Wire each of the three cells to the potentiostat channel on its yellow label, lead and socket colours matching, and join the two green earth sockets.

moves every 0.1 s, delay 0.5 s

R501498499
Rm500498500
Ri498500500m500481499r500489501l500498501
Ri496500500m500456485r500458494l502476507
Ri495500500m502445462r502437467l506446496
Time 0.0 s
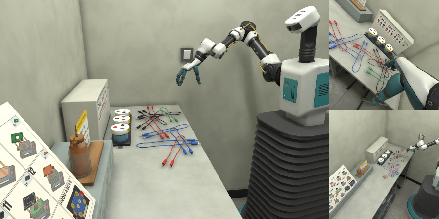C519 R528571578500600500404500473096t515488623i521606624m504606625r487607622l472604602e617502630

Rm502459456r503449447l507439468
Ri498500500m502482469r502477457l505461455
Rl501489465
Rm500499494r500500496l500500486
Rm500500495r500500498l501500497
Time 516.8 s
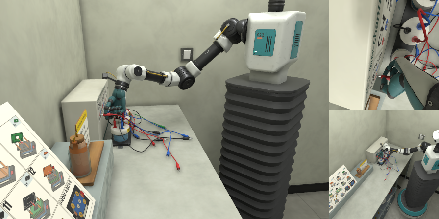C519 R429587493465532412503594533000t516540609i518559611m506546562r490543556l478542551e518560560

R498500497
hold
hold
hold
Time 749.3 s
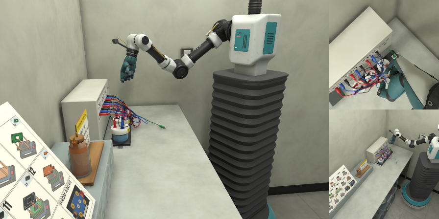C519 R440563562503563422458571556013t517527606i517567608m506543574r490541566l479539559e515556610

R506494500501495504500
R511488501502490508500
R517480500503484512500
R522474498504479515500
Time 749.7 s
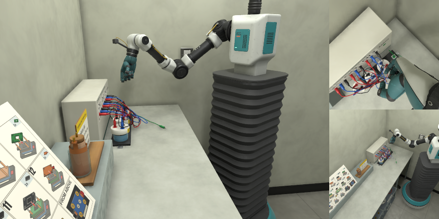C519 R440563562503563422458571556013t517527606i517567608m506543574r490541566l479539559e515556610

R525472495504476516500
R527473494504475517500
R527475494505475516500
R527478494505476516500
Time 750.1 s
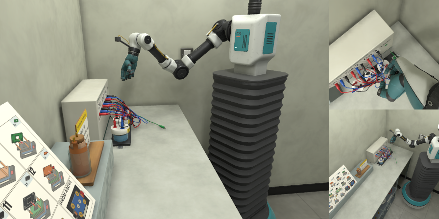C519 R443560562506565424448567553013t517527606i517567608m506543574r490541566l479539559e516557612

R528482493505476516500
R528487493505476516500
R528491493506475516500
R528496493506475515500
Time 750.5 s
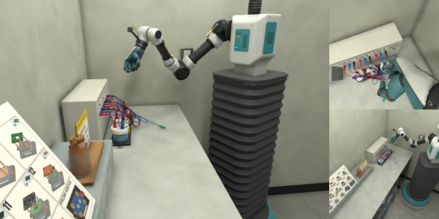C519 R454548561515573433416545530013t517527606i517567608m506543574r490541566l479539559e518559616

R527502492506475514500
R527510492506475513500
R526520491506474512500
R524529490506474511500
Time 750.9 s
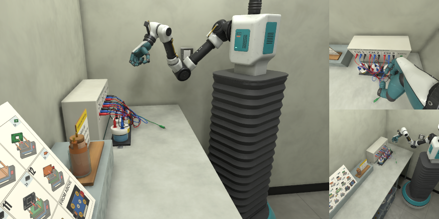C519 R464544559518581444403525505013t517527606i517567608m506543574r490541566l479539559e520561617

R520540490505476509500
R517550490504478506500
R512555492503482503500
R508557494502487501500
